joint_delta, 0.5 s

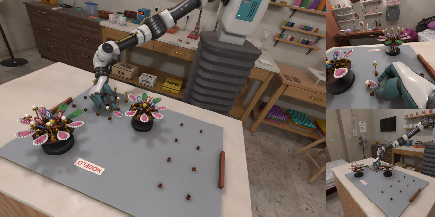R joints 19 48 46 99 -49 -18, 481 -543 29, 30 61 -73, 91 -42 2, 6, tips 16 32 124, 16 62 125, 7 44 74, -10 40 66, -21 39 60. Torso joints 459. Base. Camera 1015 -361 475, -80 5 -60, -7 98 16

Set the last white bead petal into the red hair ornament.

R500500500500500500494t499507500i500493500m500500500r500500500l500500500 B500500500
